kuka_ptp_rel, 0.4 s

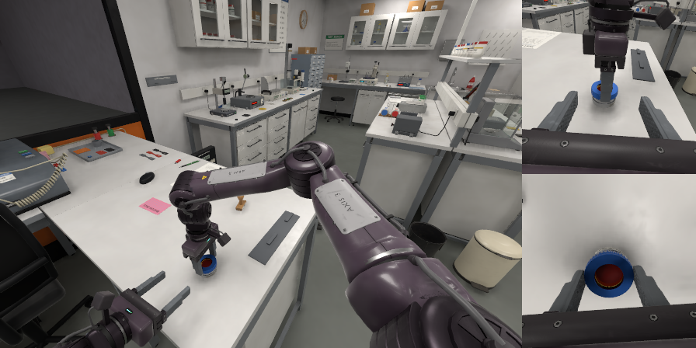R joints 99 31 -114 79 -72 11 112, 556 -194 42, 0 0 -100, -46 89 0, 61. L joints 22 29 -41 104 -34 -5 -142, 503 -83 102, 37 -90 -24, -92 -38 0, 78. Torso joints 770. Base. Camera 123 -58 606, 66 -55 -51, -64 -77 0

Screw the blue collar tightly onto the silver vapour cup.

R: PTP_REL {A1 -1.32, A2 0.40, A3 2.05, A4 -0.41, A5 -1.23, A6 -1.26, A7 36.35}
R: GRIP(50.3)
L: PTP_REL {A1 1.00, A2 -4.74, A3 -3.47, A4 -6.82, A5 2.96, A6 -1.28, A7 -4.49}
